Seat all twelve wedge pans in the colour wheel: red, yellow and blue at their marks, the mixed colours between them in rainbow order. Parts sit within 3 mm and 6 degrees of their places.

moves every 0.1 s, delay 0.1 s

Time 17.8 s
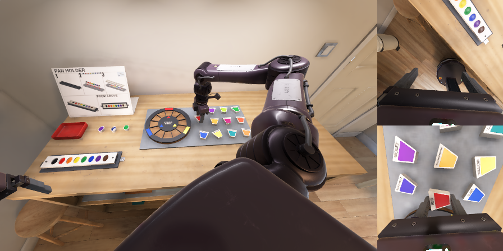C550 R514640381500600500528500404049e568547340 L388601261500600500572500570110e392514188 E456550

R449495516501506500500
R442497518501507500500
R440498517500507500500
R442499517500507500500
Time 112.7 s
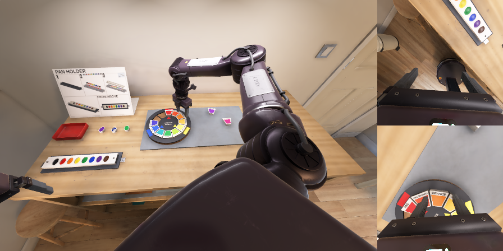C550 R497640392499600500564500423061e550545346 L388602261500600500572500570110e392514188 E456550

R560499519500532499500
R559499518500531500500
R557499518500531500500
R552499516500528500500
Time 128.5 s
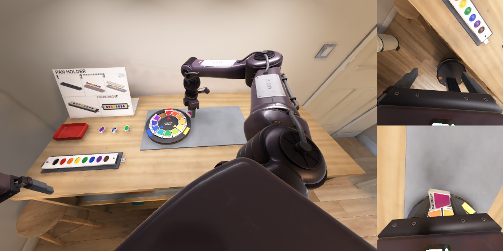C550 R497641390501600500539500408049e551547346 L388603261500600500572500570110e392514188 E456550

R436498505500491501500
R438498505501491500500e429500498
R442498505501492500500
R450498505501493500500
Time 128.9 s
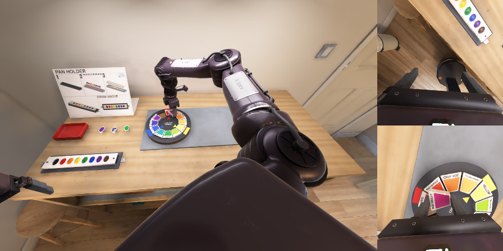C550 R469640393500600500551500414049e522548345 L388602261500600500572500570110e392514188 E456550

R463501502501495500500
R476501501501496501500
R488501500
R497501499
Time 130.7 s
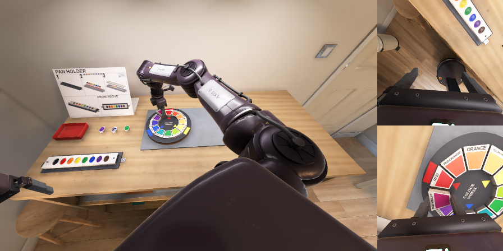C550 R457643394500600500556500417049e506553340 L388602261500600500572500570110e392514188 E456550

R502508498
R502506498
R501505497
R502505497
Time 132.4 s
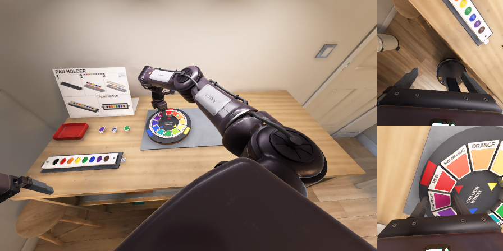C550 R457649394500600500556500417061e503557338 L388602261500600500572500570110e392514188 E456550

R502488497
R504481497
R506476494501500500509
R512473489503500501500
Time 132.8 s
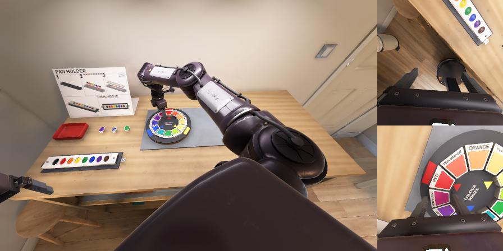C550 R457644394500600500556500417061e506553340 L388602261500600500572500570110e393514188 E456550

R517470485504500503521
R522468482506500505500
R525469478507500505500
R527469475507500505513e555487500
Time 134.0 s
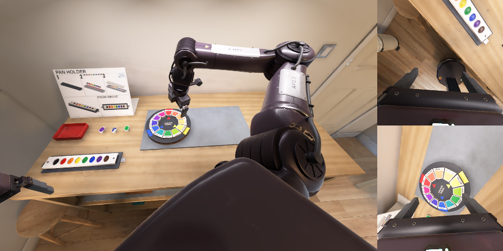C550 R484608371481594529552534422110e569540339 L388603261500600500572500570110e392514189 E456550

hold
hold
hold
hold
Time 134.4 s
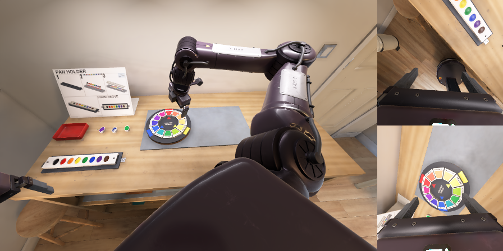C550 R485608370481594528552534422110e570540339 L388603261500600500572500570110e392514188 E456550

R500499500
hold
hold
hold
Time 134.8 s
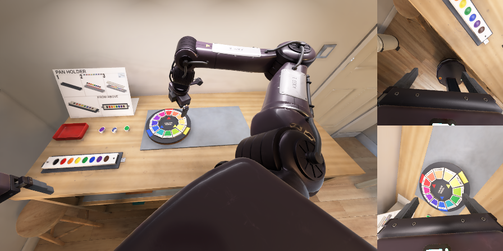C550 R485608370481594528552534422110e570540339 L388603261500600500572500570110e392514189 E456550

hold
hold
hold
hold
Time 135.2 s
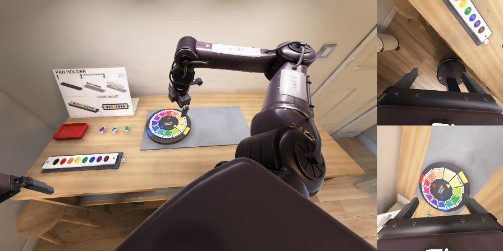C550 R485608370481594528552534422110e570540339 L388603261500600500572500570110e392514189 E456550

R500499499
hold
hold
hold
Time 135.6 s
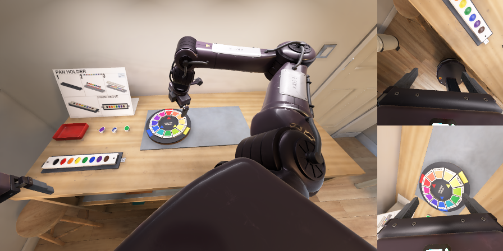C550 R484608370481594528552534422110e570540339 L388603261500600500572500570110e392514189 E456550

done
